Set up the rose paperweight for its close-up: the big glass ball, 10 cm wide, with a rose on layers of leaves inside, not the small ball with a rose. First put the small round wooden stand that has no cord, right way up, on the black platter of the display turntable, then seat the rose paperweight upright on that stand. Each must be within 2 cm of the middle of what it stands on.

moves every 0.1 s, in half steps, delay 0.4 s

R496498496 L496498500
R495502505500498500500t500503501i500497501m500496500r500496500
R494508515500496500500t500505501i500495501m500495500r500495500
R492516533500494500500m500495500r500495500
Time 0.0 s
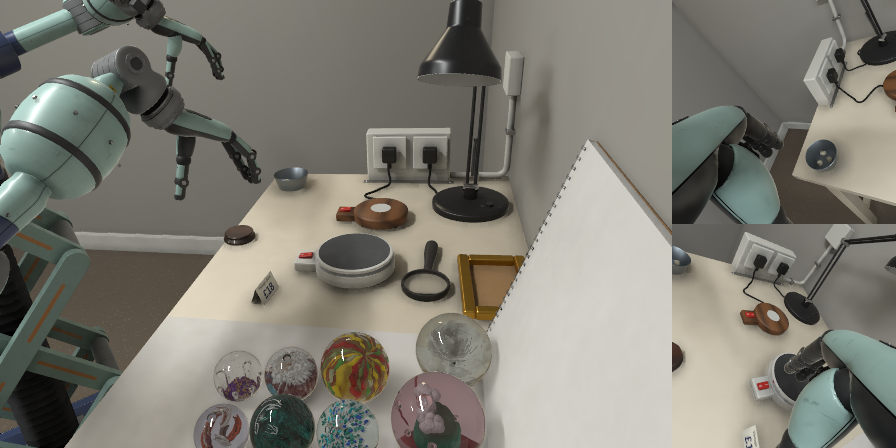C527 R447574441501600499583499555096t515488623i521606624m504606625r487607622e389563361 L419549533500600500416501445096t515512623i521394624m504394625r487393622e345513583

R490524547502490500500t500504500i500496500m500496500r500496500 L498500498
R489530563502488500500t500506501i500497500m500498500r500498500
R487536573502486500500t500513502i500493501m500496500
R487542575500484500500t500499500i500501500m500499500
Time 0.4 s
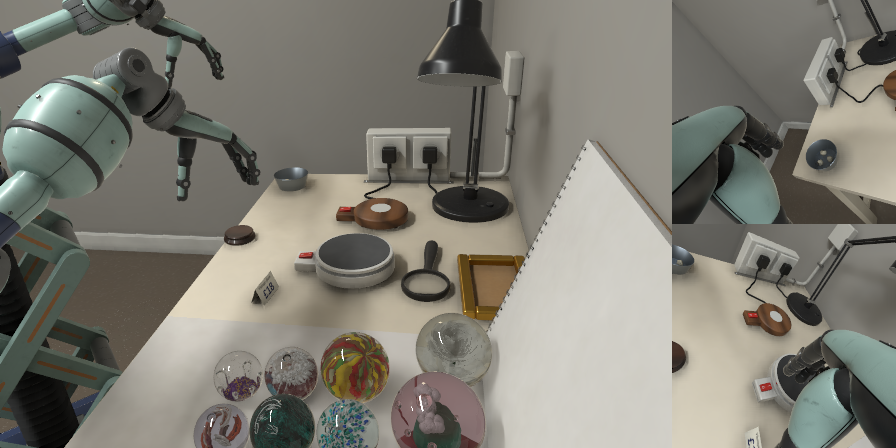C527 R446575443501600499582500557095t515492624i521601625m504602625r488602622e390563361 L419549534500600500416500445096t515512623i521394624m504394625r487393622e345513583

R489546575500484500500t500496499i500502500e574304553
R489548577502484500500
R486554585504482500500
R486556583504482500500
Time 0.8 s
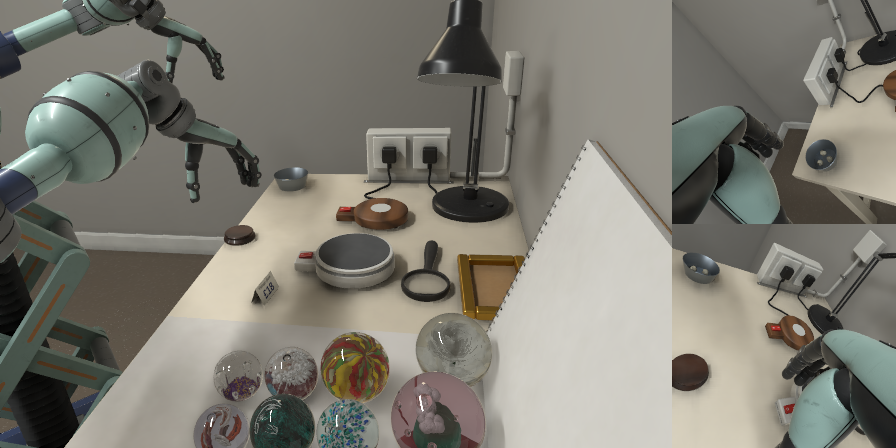C527 R444582457501600499577500564081t515501625i521596626m504598625r488600622e397550362 L419549533500600500416500445096t515512623i521394624m504394625r487393622e345513583

R487558575502484500500
R489556563502486500500
R490550549502490500500
R492540537e540504571
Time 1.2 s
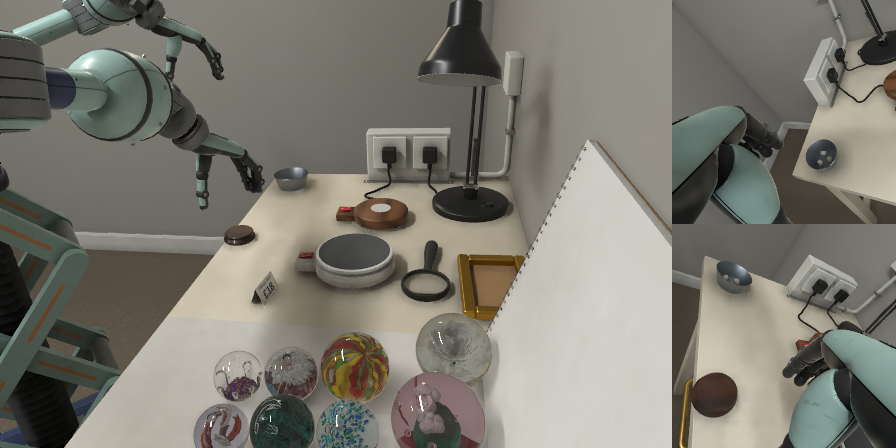C527 R443593474501600499569500573089t515494624i521599626m504599625r488600622e410519375 L419549534500600500416501445096t515512623i521394624m504394625r487393622e345513583

R493528525e531502564
R496518516e521498545
Re514500534
hold
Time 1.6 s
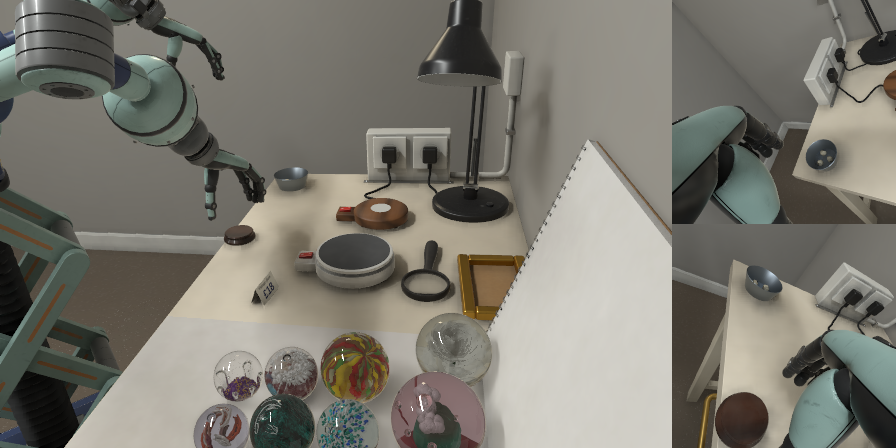C527 R441604487500600499562501578090t515494624i521599626m504599625r488600622e421514393 L419549534500600500416500445096t515512623i521394624m504394625r487393622e345513583

hold
hold
hold
hold
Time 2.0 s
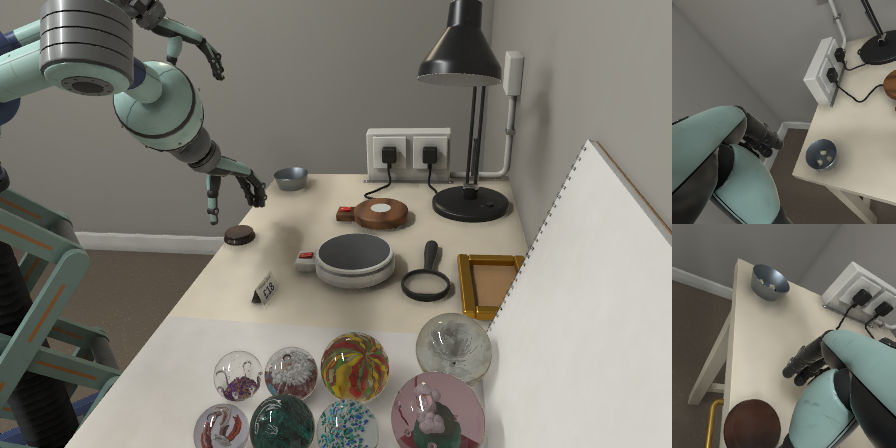C527 R440608490500600500562500578090t515494624i521599626m504599625r488600622e425514399 L419549534500600500416500445096t515512623i521394624m504394625r487393622e345513583

R494498497
hold
hold
hold
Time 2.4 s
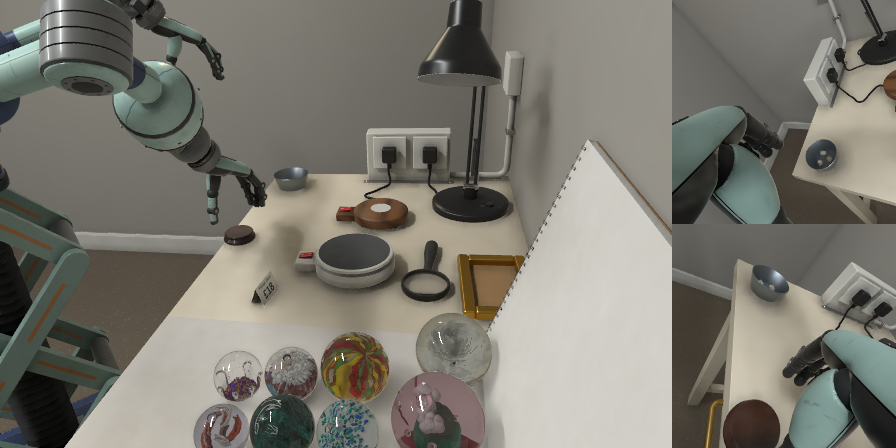C527 R440608490500600500562500578090t515494624i521599626m504599625r488600622e425514399 L419549534500600500416500445096t515512623i521394624m504394625r487393622e345513583

R498510500
R498522502e516504536
R498538504500498500500e520508549
R498544504e522510553
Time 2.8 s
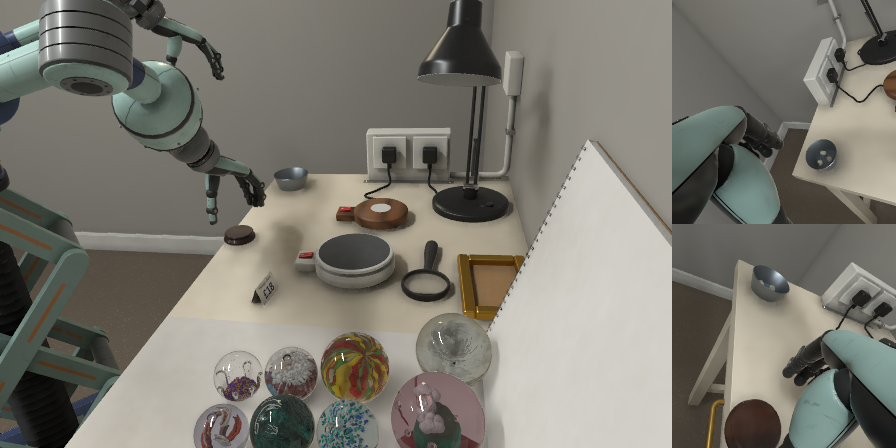C527 R440607490500600500562500578090t515494624i521599626m504599625r488600622e424514399 L419549533500600500416500445096t515512623i521394624m504394625r487393622e345513583

R498546500e520514549
R496538500e517512542
R498528498e514510538
R498518498e512504536
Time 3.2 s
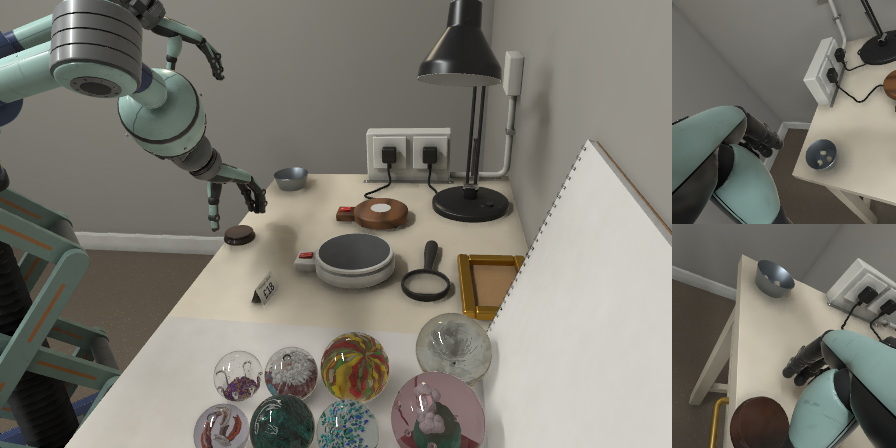C527 R440613491500600500561500579090t515494624i521599626m504599625r488600622e426515402 L419549534500600500416500445096t515512623i521394624m504394625r487393622e345513583

R498510498e509502527
Re507502523
hold
Rt500503500i500499500m500498500r500498500
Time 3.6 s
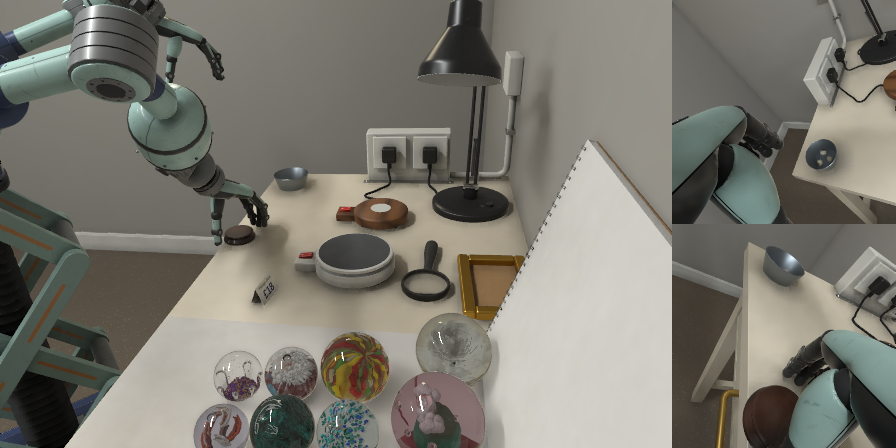C527 R440621491500600500561500579090t515494624i521599626m504599625r488600622e428518407 L419549534500600500416500445096t515512623i521394624m504394625r487393622e345513583

Rt500506500i500496500m500495500r500495500
Rt500506500i500496500
Rt500506500i500496500m500495500r500495500
Rt500506500i500496500m500495500r500495500
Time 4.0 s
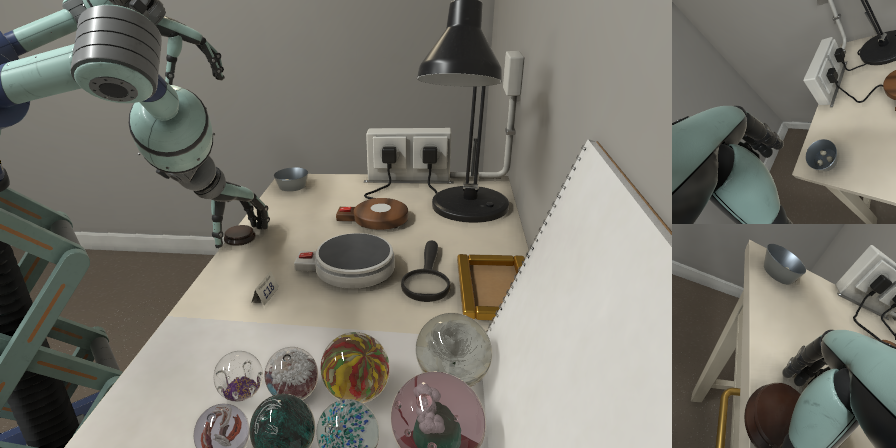C527 R440622491500600500561500579090t515494624i521599626m504599625r488600622e429518408 L419549534500600500416500445096t515512623i521394624m504394625r487393622e345513583

Rt500506500i500496500m500495500r500495500
Rt500506500i500496500m500495500r500495500
Rt500506500i500496500m500495500r500495500
Rt500505500i500496500m500495500r500495500
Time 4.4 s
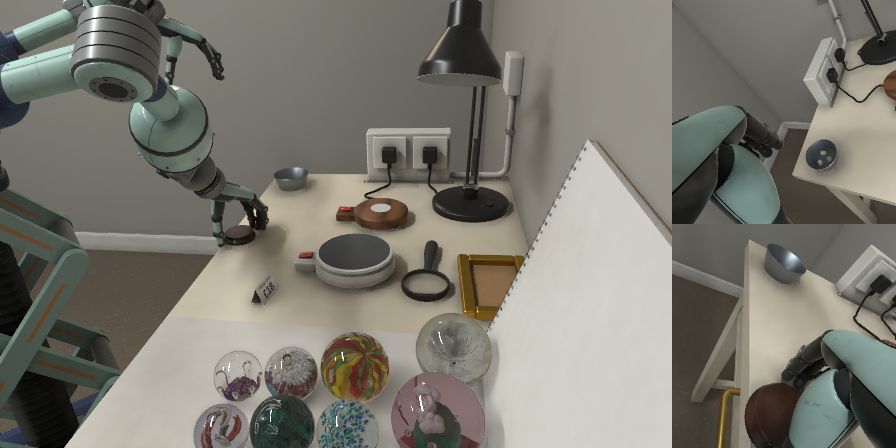C527 R440622491500600500561500579077t515502624i521594626m504593625r488594622e429518408 L419549534500600500416500445096t515512623i521394624m504394625r487393622e345513583

Rt500505500i500496500m500495500r500495500
Rt500505500i500496500m500495500r500495500
Ri500496500m500495500r500495500
Rt500499500i500496500m499500500r500495500
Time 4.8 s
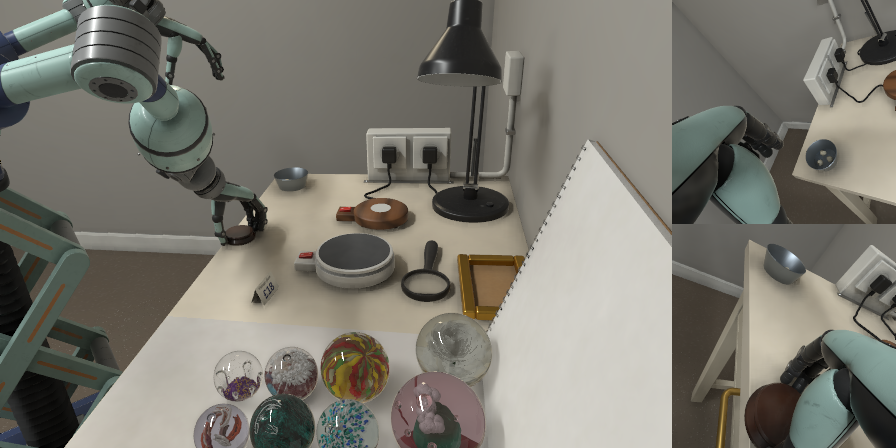C527 R440622491500600500561500579064t515509624i521589626m504587625r488588622e429518408 L419549534500600500416500445096t515512623i521394624m504394625r487393622e345513583

Ri500496500m500501500r500495500
Ri500496500r500495500
Rt500506500i500499500m500498500r500499500
Rt501513499i500497499m500496499
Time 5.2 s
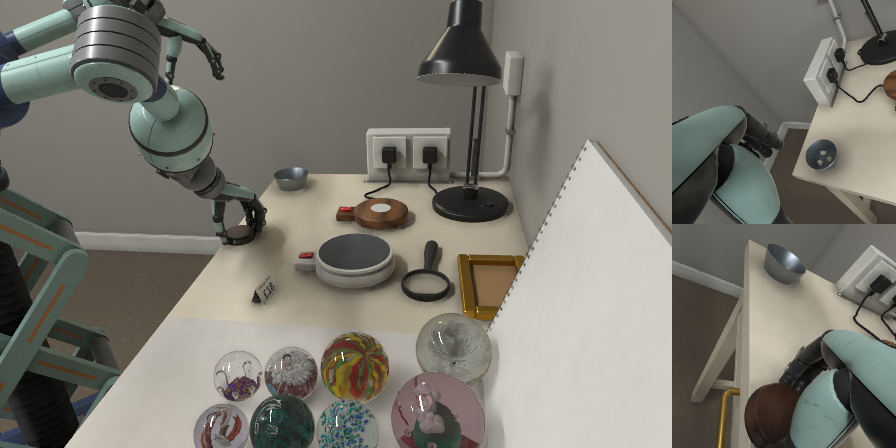C527 R440622491500600500561500579057t515512624i521584626m504583625r488581622e429518408 L419549534500600500416500445096t515512623i521394624m504394625r487393622e345513583

Rt501517498i500494499m500495499
hold
Ri500491500m500493500r500499500
Rt500514499i500490500m500493499
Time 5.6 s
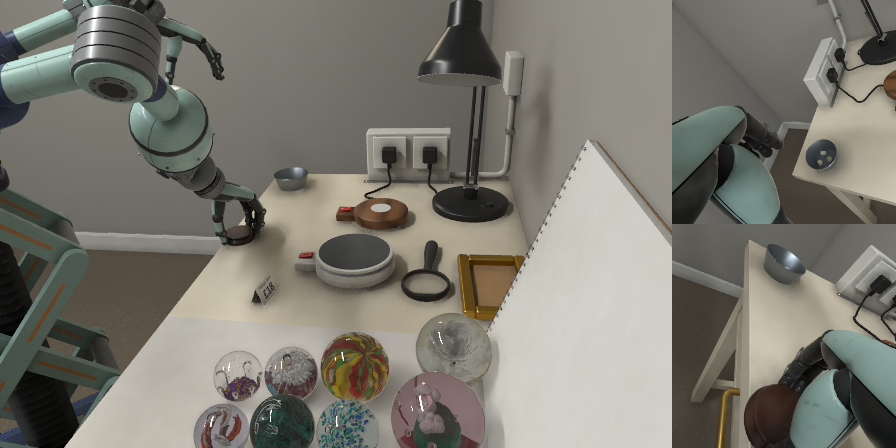C527 R440622491500600500561500579057t515511624i521583626m504583625r488577622e429518408 L419549534500600500416500445096t515512623i521394624m504394625r487393622e345513583

hold
Rr500499500
hold
R496500498
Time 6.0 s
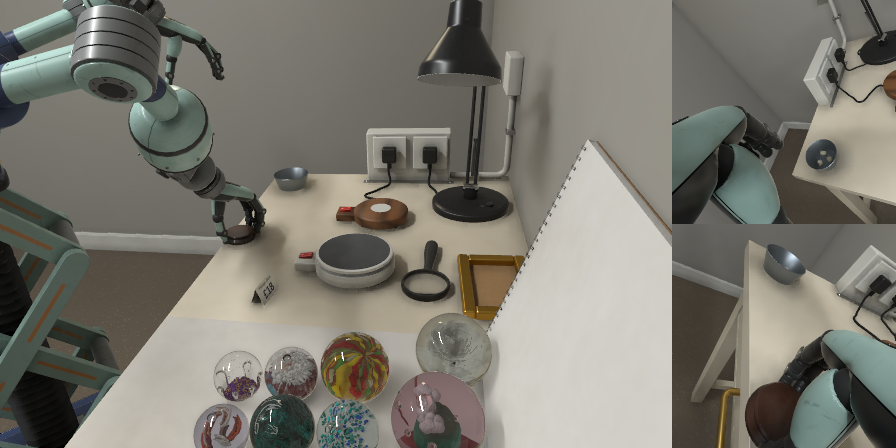C527 R440621491500600500561500579054t516514624i521583625m504583625r488578622e429518408 L419549534500600500416500445096t515512623i521394624m504394625r487393622e345513583

R498492498500500500500
R498478496
R502458496
R505438495
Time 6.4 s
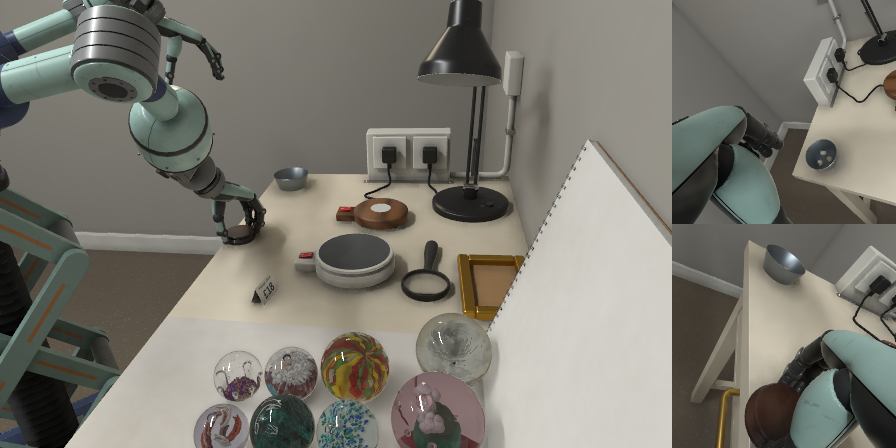C527 R440621491500600500561500579054t515514624i521582626m504582625r488577622e429518408 L419549534500600500416500445096t515512623i521394624m504394625r487393622e345513583

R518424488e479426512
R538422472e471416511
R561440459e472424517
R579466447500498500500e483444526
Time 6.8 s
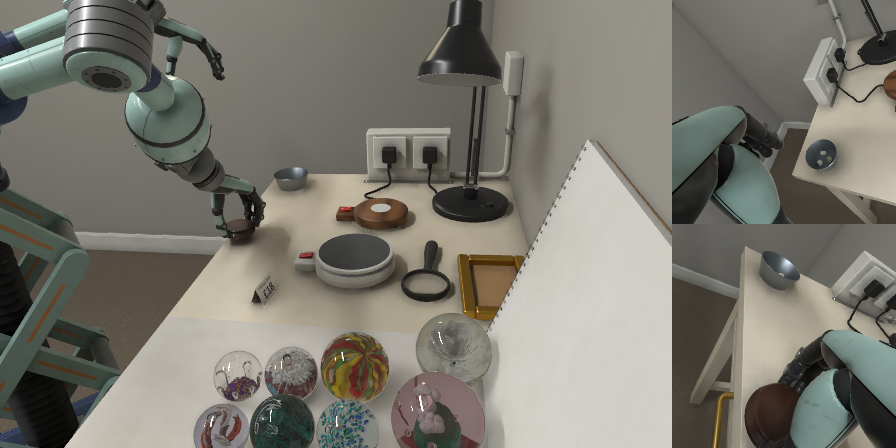C527 R440616491500600500561500579054t515514624i521582626m504582625r488577622e427515407 L420549534500600500416500445096t515512623i521394624m504394625r487393622e345513583

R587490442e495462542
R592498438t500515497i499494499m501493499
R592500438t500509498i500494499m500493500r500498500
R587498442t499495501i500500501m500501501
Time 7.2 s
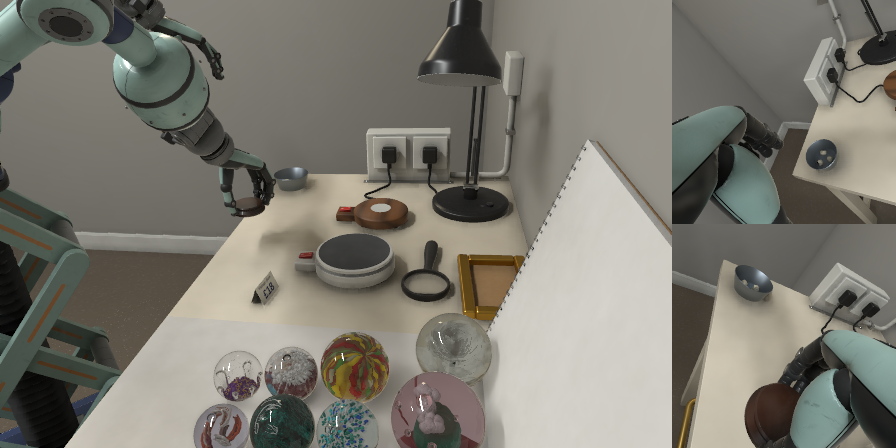C527 R450602485500600500561500579052t515514624i521581626m504582625r488577622e421500404 L419549534500600500416500445096t515512623i521394624m504394625r487393622e345513583

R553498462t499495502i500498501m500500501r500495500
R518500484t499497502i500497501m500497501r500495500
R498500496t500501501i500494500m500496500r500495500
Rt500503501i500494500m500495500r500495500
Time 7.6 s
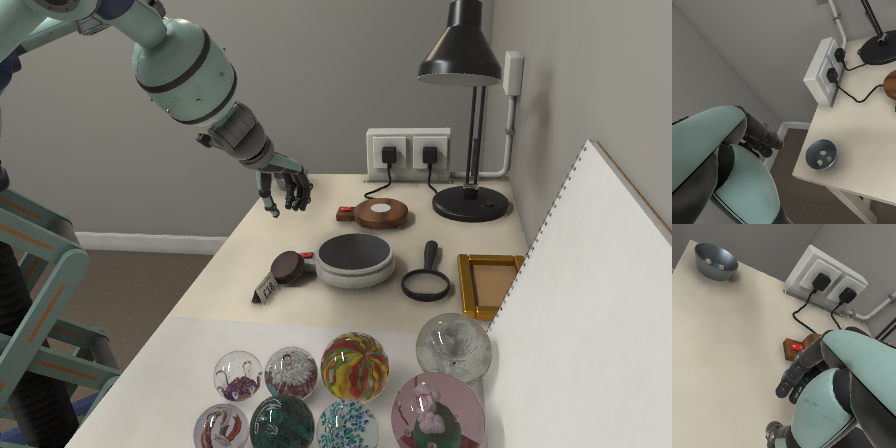C527 R470602473500600500560500580025t516532622i521570624m504573624r488576622e418493408 L419549534500600500416500445096t515512623i521394624m504394625r487393622e345513583

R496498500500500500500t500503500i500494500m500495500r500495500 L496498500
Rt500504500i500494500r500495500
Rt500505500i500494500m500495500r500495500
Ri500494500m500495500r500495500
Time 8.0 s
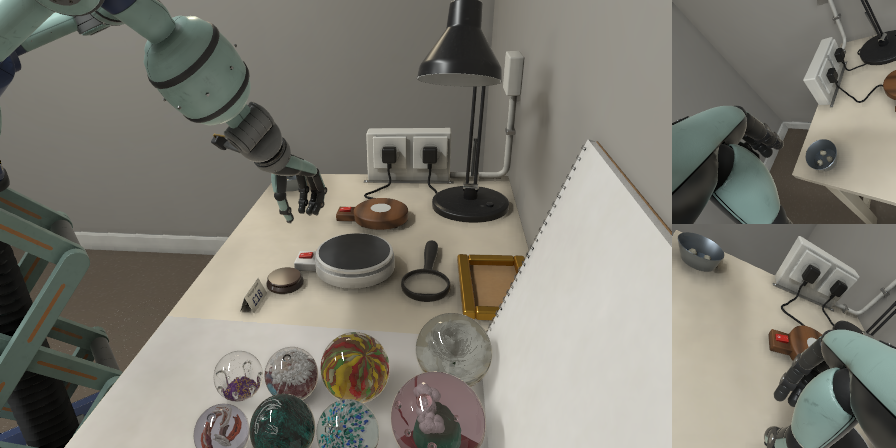C527 R475602470500600500560500580027t515527624i521567626m504571625r488570622e419492412 L419549533500600500416500445096t515512623i521394624m504394625r487393622e345513583

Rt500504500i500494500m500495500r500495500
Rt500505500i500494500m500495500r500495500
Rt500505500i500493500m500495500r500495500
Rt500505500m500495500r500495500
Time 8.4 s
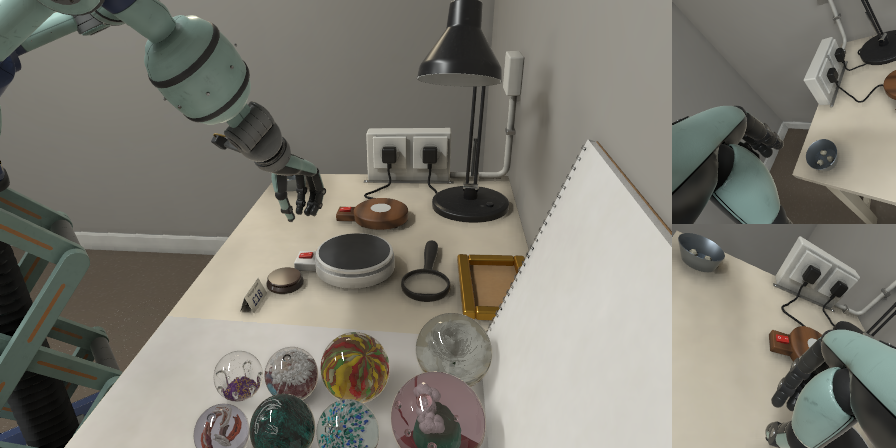C527 R475602470500600500560500580016t515532625i521560626m504565625r488564622e419492412 L419549534500600500416500445096t515512623i521394624m504394625r487393622e345513583

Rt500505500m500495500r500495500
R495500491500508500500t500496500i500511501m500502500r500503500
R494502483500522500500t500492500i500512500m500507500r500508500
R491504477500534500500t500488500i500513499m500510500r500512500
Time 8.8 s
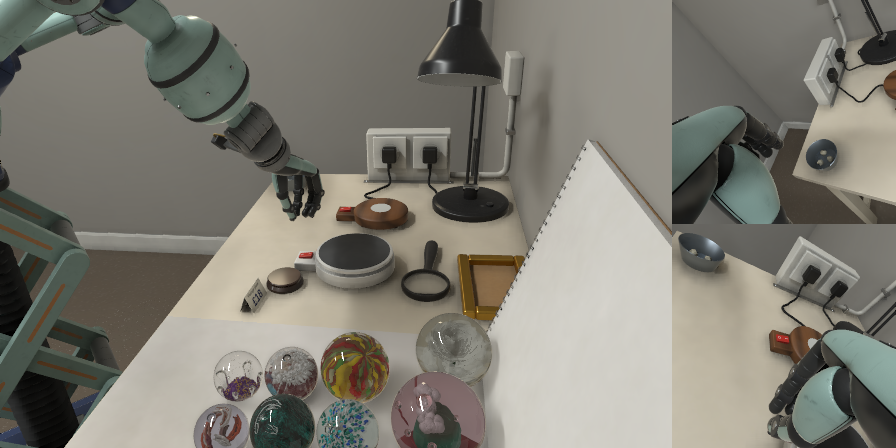C527 R475602470500600500560500580004t515537625i521552626m504559625r488558622e419492412 L419549534500600500416500445096t515512623i521394624m504394625r487393622e345513583

R491506473500538500500t500488500i500512499m500511500r500510500
R491506471500540500500t500488500i500512500m500511500r500511500
R491506471498540500500t500488500i500512500m500511500r500512500
R491506471498540500500t500488500i500512500m500511500r500512500
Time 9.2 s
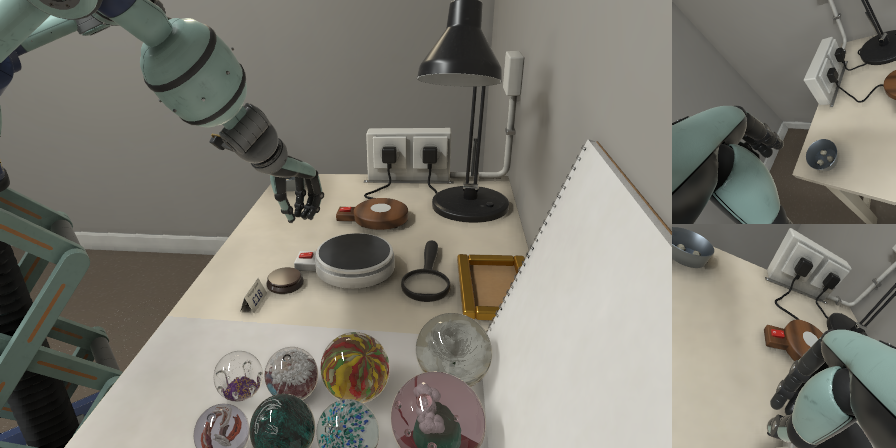C527 R474602469499600500568500573012t515534625i521560626m504561625r488561622e419493410 L419549534500600500416500445096t515512623i521394624m504394625r487393622e345513583

R491506473498540498500t500488500i500511500m500511500r500512500
R491506473500540498500t500488500i500511500m500511500r500511500
R491506471500540500500t500488500i500511500m500511500r500511500
R491506471500540500500t500489500i500511500m500512500r500511500
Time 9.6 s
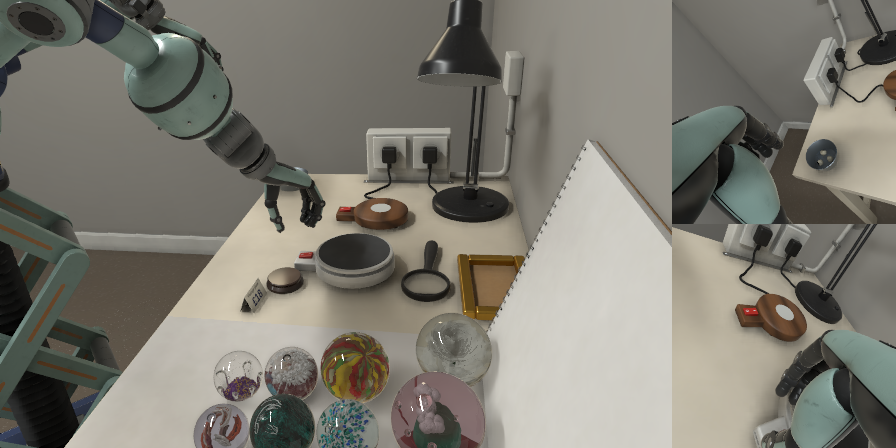C527 R473604463499600500586500551040t515519625i521575625m504575625r488575622e418499398 L419549534500600500416500445096t515512623i521394624m504394625r487393622e345513583

R491504473498538500500t500489500i500511500m500512500r500511500
R491506473498538500500t500491500i500508500m500509500r500508500e518502532
R493504473500540500500
R493504471500540500500
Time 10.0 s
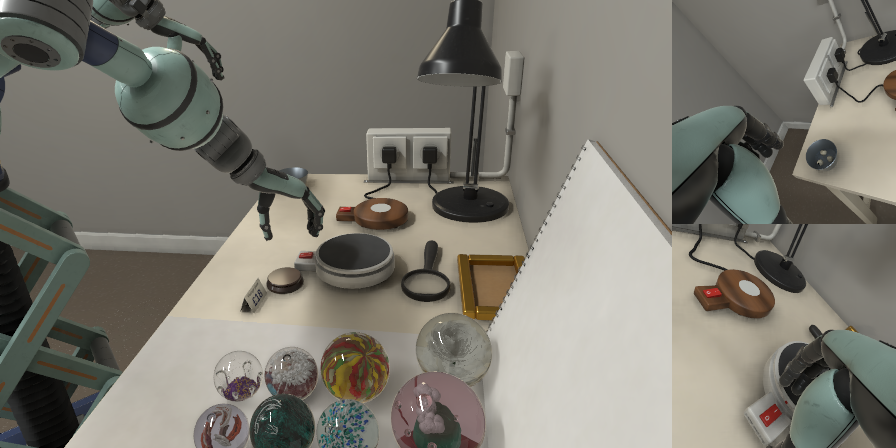C527 R472605458500600501597500524069t515505625i521589626m504588625r488589622e417505392 L419549534500600500416500445096t515512623i521394624m504394625r487393622e345513583

R491504471498540500500
R491506471498540500500
R493506473500540500500
R493506473500538500500
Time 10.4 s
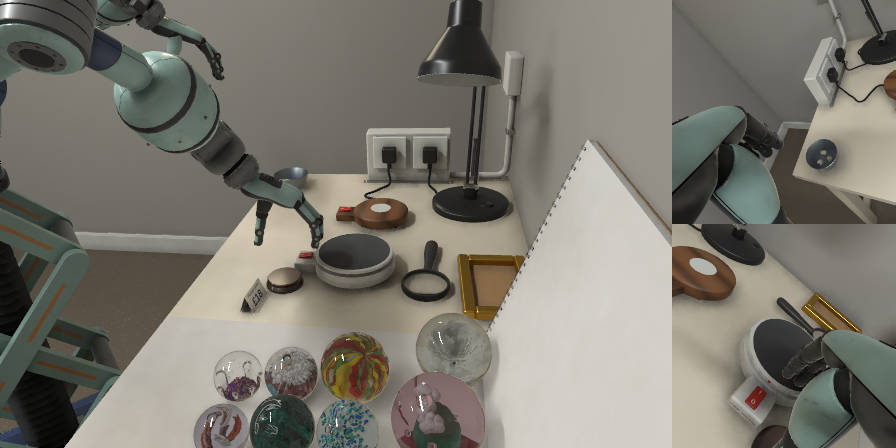C527 R471607453500600501600500496090t515494625i521599626m504599626r487599622e418506392 L419549534500600500416500445096t515512623i521394624m504394625r487393622e345513583

R493504473498536500500
R492502479498528500500
hold
hold
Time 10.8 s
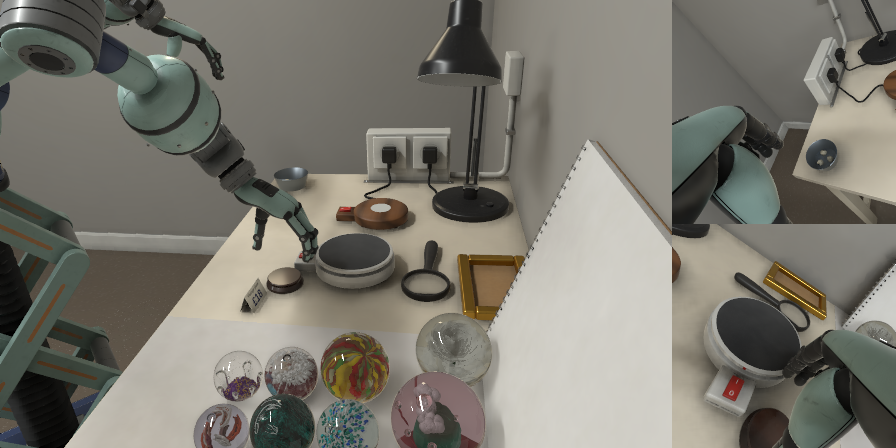C527 R470609448500600501595500467090t515494625i521599626m504599626r487599622e419507394 L419549534500600500416500445096t515512623i521394624m504394625r487393622e345513583

R498498496500500500500
R498498496
hold
hold
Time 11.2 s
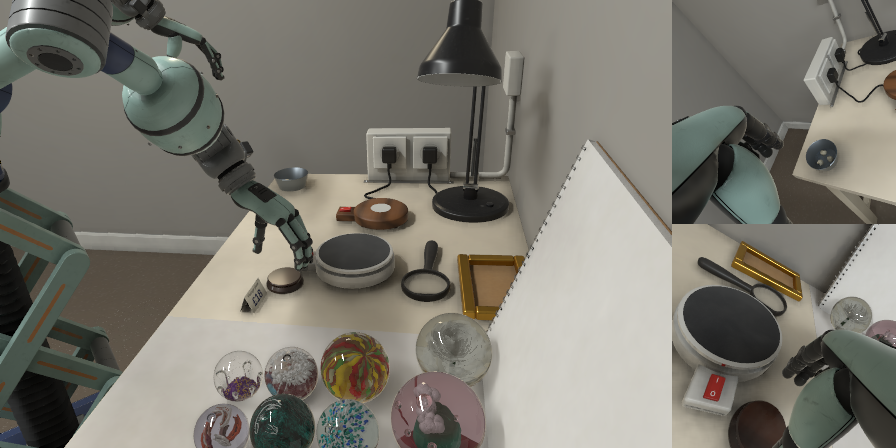C527 R469609445500600500588500453090t515494625i521599626m504599626r487599622e421508396 L419549534500600500416500445096t515512623i521394624m504394625r487393622e345513583

R498506498
R498518496
R499532494
R499540494 L498500498
R498538496
R498532498
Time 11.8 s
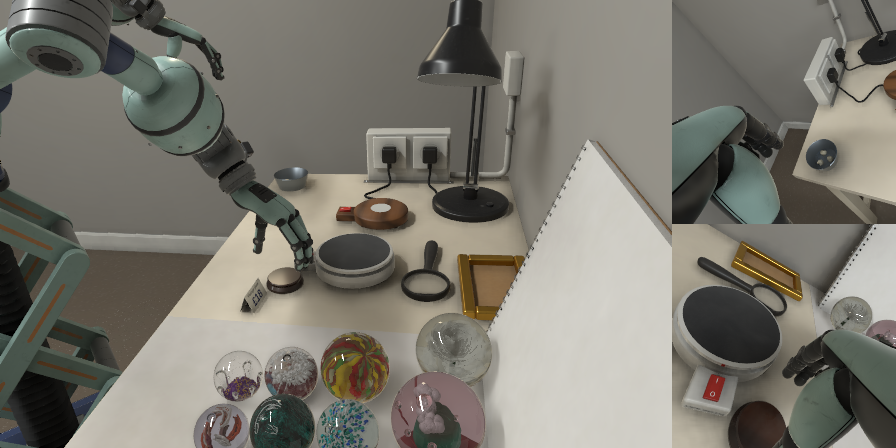C527 R469610445500600500588500453090t515494625i521599626m504599626r487599622e421508396 L419549534500600500416500445096t515512623i521394624m504394625r487393622e345513583

R498524498
R496516496498502500500
R498506498
R498500498500500500500
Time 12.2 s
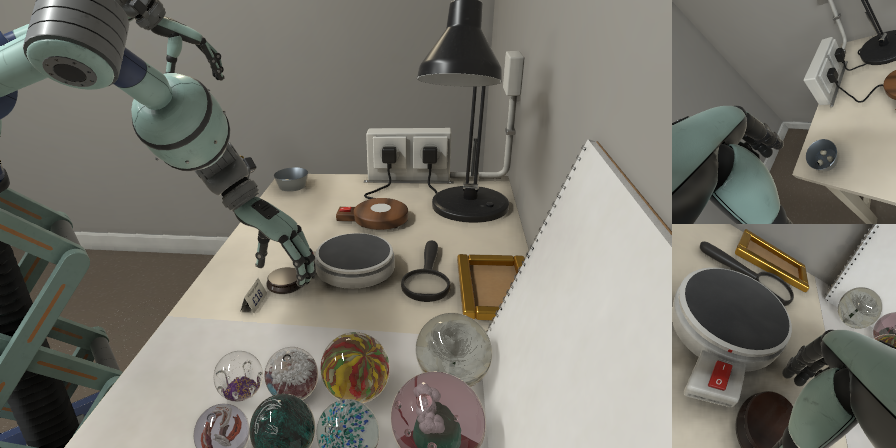C527 R470618444500600500588500453090t515494625i521599626m504599626r487599622e423512398 L419549534500600500416500445096t515512623i521394624m504394625r487393622e345513583

R498498498
Rt500499500i500499500m500499500
Rt500503500i500496500m500496500r500496500
Rt500503500
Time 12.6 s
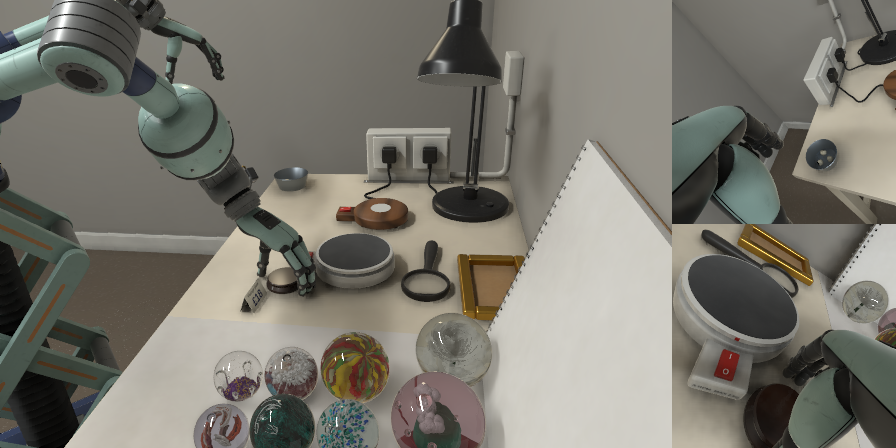C527 R470622444500600499588500452090t515494625i521599626m504599626r487599622e425514401 L419549534500600500416500445096t515512623i521394624m504394625r487393622e345513583

Rt500503500i500496500m500495500
Ri500496500m500495500r500496500
Rt500500499i500496500m500495500
Rt500502500i500496500m500495500r500496500
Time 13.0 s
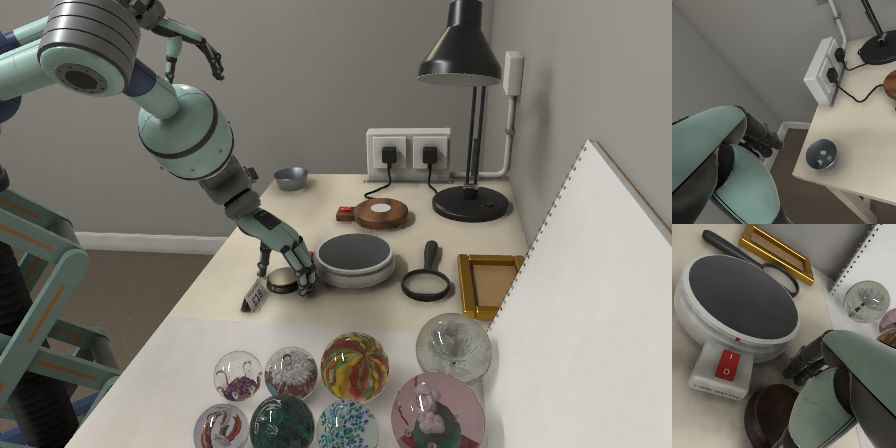C527 R470622444500600500588500453089t515494625i521597626m504598626r488598622e425514400 L419549534500600500416500445096t515512623i521394624m504394625r487393622e345513583

Rt500503500i500496500m500495500r500496500
Rt500503500i500496500m500495500r500496500
Rt500503500i500496500m500495500r500496500
Rt500503500i500496500m500495500r500496500
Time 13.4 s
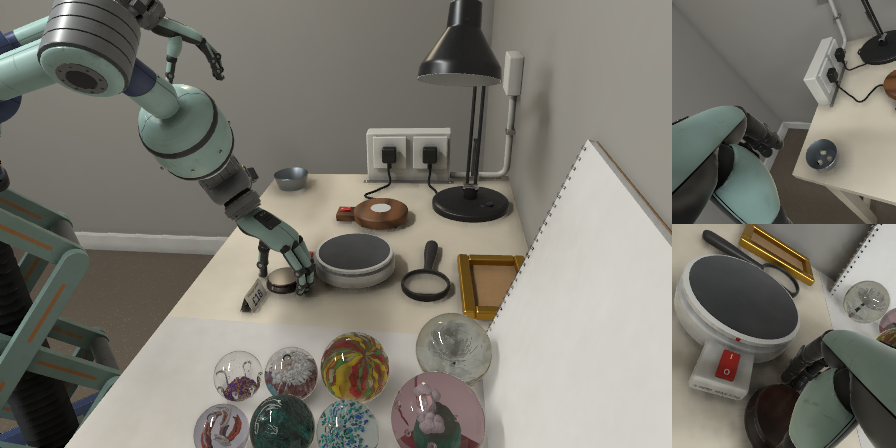C527 R470622444500600500588500453080t515497625i521592626m504592625r488593622e425514400 L419549534500600500416500445096t515512623i521394624m504394625r487393622e345513583

Ri500496500m500495500r500496500
Rt500502500i500496500m500495500r500496500
Rt500502500i500496500m500495500r500495500
Rt500502500i500495500m500495500r500495500
